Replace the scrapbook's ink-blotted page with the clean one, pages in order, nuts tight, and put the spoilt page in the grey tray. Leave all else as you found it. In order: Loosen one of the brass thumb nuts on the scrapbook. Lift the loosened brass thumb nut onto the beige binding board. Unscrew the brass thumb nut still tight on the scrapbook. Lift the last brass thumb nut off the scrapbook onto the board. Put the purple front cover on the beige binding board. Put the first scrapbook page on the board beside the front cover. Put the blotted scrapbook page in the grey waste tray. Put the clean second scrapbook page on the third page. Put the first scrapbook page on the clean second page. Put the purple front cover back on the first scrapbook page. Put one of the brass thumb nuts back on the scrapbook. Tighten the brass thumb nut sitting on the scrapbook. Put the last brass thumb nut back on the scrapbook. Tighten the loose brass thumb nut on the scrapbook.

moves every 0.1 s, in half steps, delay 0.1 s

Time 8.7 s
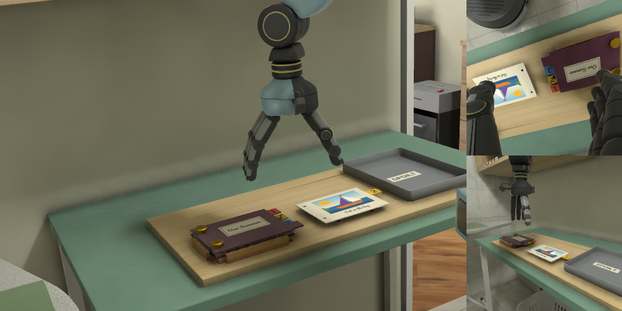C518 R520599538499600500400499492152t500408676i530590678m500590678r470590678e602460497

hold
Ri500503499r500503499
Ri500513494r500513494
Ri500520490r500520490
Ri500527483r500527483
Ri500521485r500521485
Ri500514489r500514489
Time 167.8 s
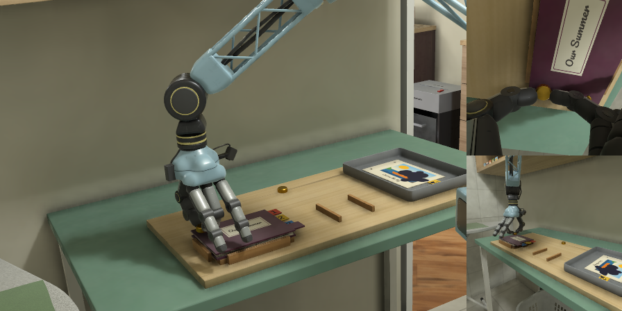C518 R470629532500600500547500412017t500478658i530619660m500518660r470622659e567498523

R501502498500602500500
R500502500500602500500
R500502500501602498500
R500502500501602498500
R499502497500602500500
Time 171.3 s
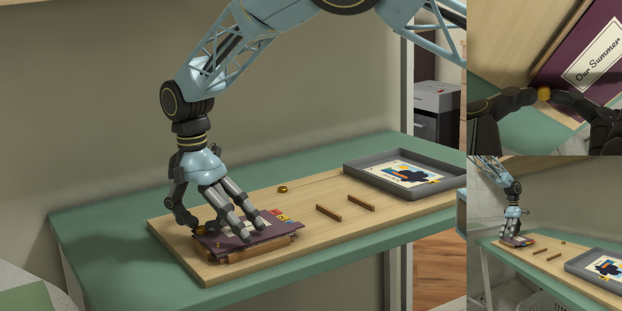C518 R470630532500600500586500450017t500478658i530619660m500519660r470622659e537503457

R502498501t500502499m500496499r500502498
R500498500499494502500t500501500m500499500r500501500
R500498500499462502500t500499500m500501500
R500498500500426500500r500499501
R502498501500406500500t500498500m500502500
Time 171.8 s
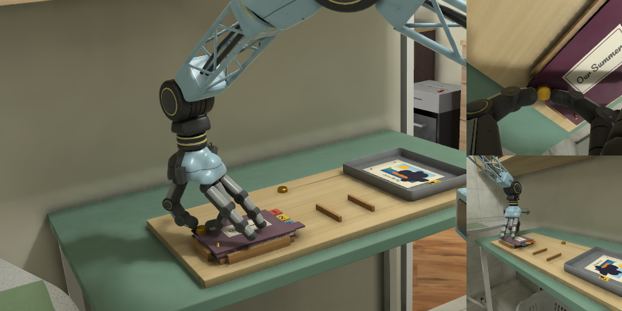C518 R470630532500600500594500465018t500478658i530619660m500519661r470624658e537502458

R501498498500402500500t500496500i500502499m500504500
R501498498500402500500t500494500i500503498m500507500r500502498
R500500500498400499500i500503498e516482535
R500500500498398499500i500503498r500503497
R502500501497398501500
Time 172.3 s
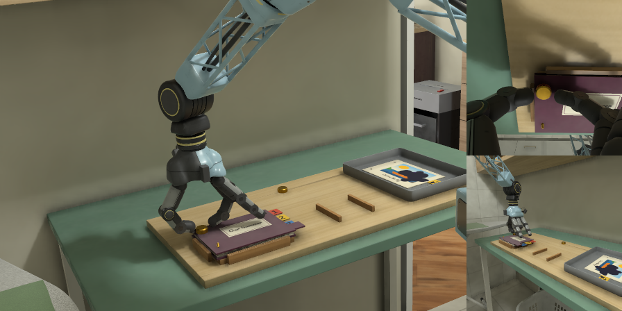C518 R470630532500600500587499549030t500472658i530623658m500526661r470622660e542497467

R503500499499398502500r500504496
R500498500499398502500
R501498498500398500500
R500498500498398499500
R501500498498398499500
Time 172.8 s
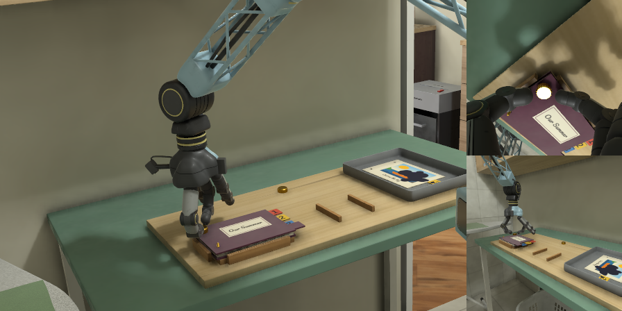C518 R470630532500600500516500599032t500471658i530625657m500526661r470622660e547493478

R500498500498398499500e517494537
R501500498499398502500
R500500500499398502500
R502500501498398499500
R502498501498398499500
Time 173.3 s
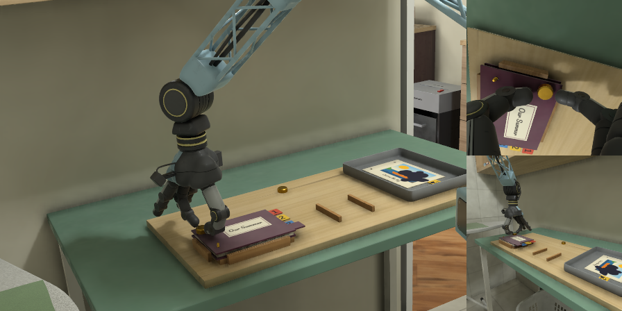C518 R470630532500600500432500573032t500471658i530625657m500526661r470622660e552491488

R501500498498398499500
R502500501499398502500
R500500500499398502500
R500500500500398500500e518504536
R501498498498398499500
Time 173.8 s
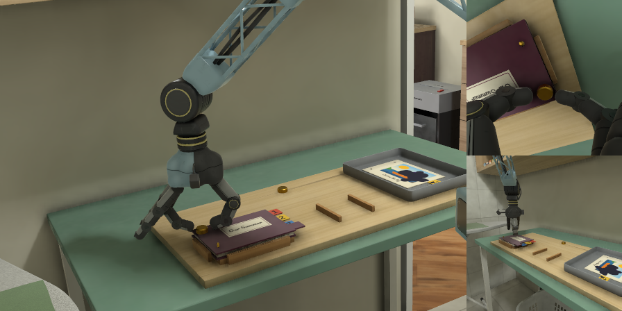C518 R470630532500600500400500492032t500471658i530625657m500526661r470622660e557491499

R501500498498398499500
R502500501500400500500
R500500500500398500500
R498498499500398500500
R499498502498398499500
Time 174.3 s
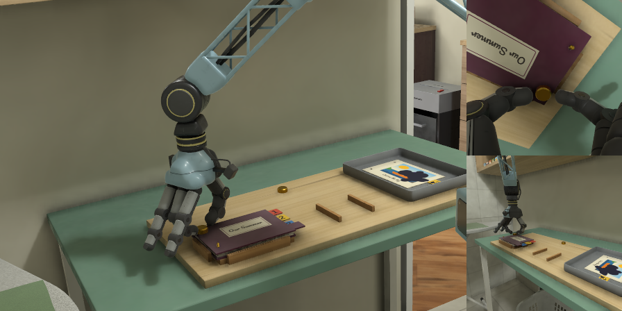C518 R470630532500600500445500417032t500471658i530625657m500526661r470622660e561493509

R502500501498398499500
R501500498498398499500e517514537
R501500498499398502500
R501498498499398502500
R502500501498398499500
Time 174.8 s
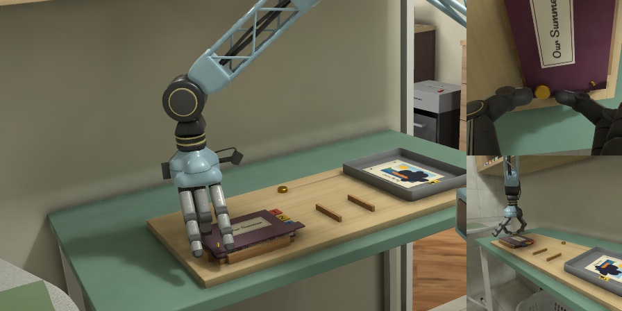C518 R470630532500600500531500405032t500471658i530625657m500526661r470622660e566496519

R500500500498400499500
R498500499500400500500
R501500498499402502500
R500500500500430500500
R502500501500468500500
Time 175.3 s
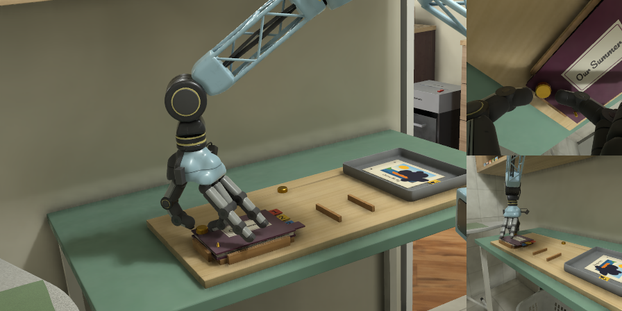C518 R470630532500600500593500463032t500471658i530625657m500526661r470622660e570502530

hold
hold
hold
R499502502t500503500m500497500r500503497
R501502503t500506500m500494500
hold
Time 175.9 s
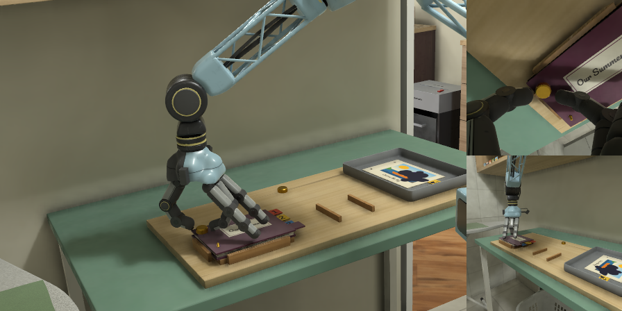C518 R470630532500600500595500469031t500472658i530625657m500526661r470622660e571503531

R502500501m500494500
Rt500503500m500494500
Rt500503500m500494500
Rt500503500m500494500
Rt500500499m500496498
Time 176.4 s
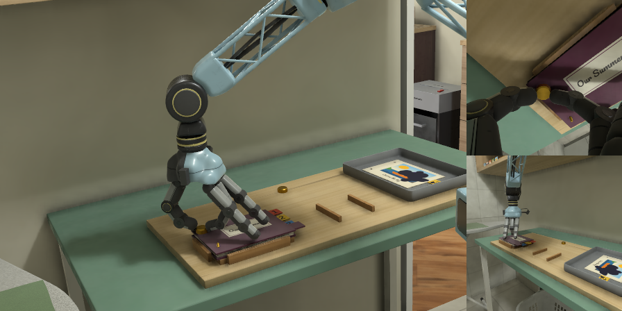C518 R470630532500600500595500469017t500477658i530625657m500518661r470621660e571503531

Rt500502497i500497503m500494496r500501499
R500502500i500495504r500499500
Rr500499501
Rt500503498i500496503m500494497r500499500
Rt500504498i500493505m500493496r500501499
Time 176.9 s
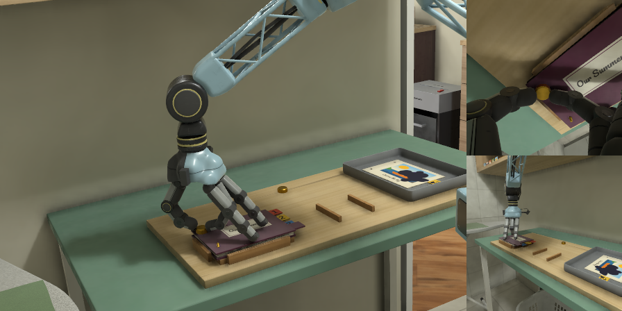C518 R471630532500600500595500469017t500477658i530620661m500517660r470617663e571503531

Ri500507494m500493497r500503497
Ri500508494r500508493
Rr500508493
Ri500503497
Ri500503497
